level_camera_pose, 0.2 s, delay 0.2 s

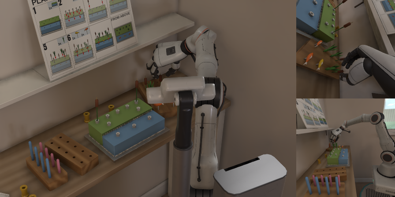R 61 1166 1825, -10 86 49, -99 -6 -10, 29, tips 22 41 177, 34 92 178, 9 91 178, -14 57 94, -30 55 84. Base. Camera 1292, 0 58 81, 100 0 0
R515791706490586549401494490029t500500500i500500500m500500500r500500500l500500500 B500500500

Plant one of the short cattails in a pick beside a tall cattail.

R513799710490587549401494490029m500501500r500501499
